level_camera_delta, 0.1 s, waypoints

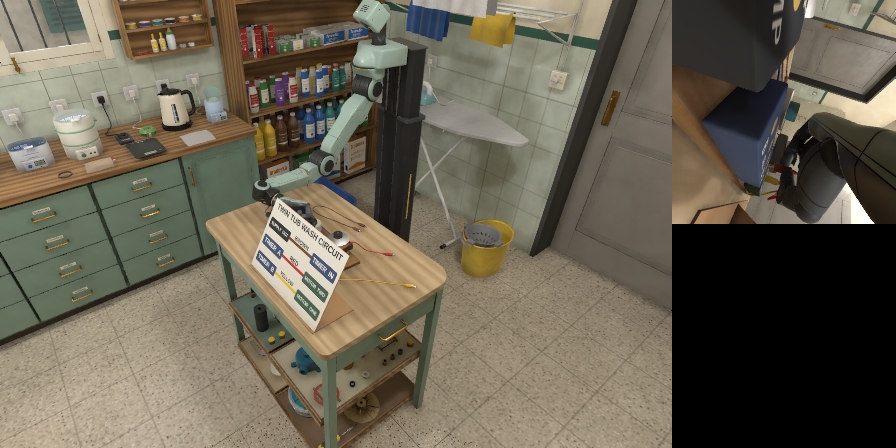R -125 1003 1355, 33 35 -88, 94 -6 33, 0, tips 16 43 128, 25 65 131, 9 54 76, -14 52 68. Base. Camera 1077, -1 58 81, 100 1 0

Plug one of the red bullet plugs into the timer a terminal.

R498507500501500500501t507522489i505477482m500501499r500500500 B500500500
